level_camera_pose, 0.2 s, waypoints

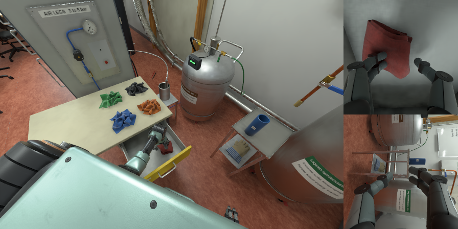R 293 775 -23, 34 17 92, 6 -99 16, 34, tips 0 -26 145, 12 25 146, -12 25 146. L -80 851 356, -3 100 -1, -84 -3 -54, 58, tips 0 38 146, 12 -37 146, -12 -37 147. Base. Head 22 52. Camera 1495, 0 79 61, 100 0 0
R573694244534517592506401516034t500500500i500500500m500500500 L480713339497600499416497446058t500500500i500500500m500500500 B500500500 E500500

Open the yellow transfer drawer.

Rm500499500 L480713339489599494416487447059i500501500 B500500499 E495498
